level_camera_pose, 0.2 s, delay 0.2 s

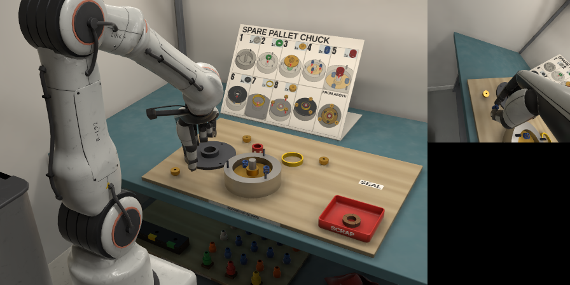R -99 699 1165, 0 100 0, -20 0 98, 2, tips 21 49 176, 23 82 178, 9 63 91, -15 60 81, -31 59 73. Base. Camera 776, -3 49 87, 100 6 0
R475675541500600500480500598002t500500500i500500500m500500500r500500500l500500500 B500500500

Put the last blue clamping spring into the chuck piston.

R483664539497600498464501593000t501506499i501495499l501500500
